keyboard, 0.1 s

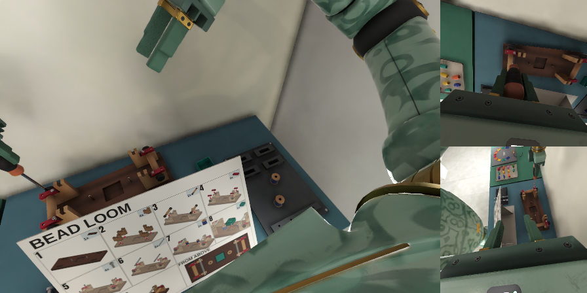R -105 138 296, -61 70 -36, -51 0 86, 44. L -490 358 253, -2 100 1, 90 1 43, 29. Base. Head -31 50. Camera 606, 0 77 64, 100 0 0

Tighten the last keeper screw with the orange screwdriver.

L> d4 r2 s8 q11 x10
